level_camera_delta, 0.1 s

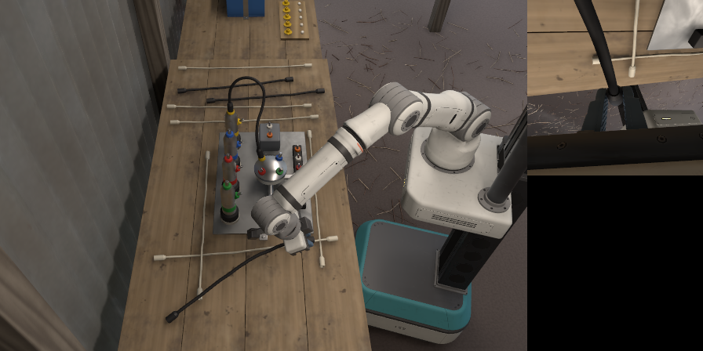R 115 1071 658, 44 86 25, -20 -18 96, 18. Base. Camera 2057, 0 77 63, 100 0 0

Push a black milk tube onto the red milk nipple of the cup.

R490486512506497518482 B500500500
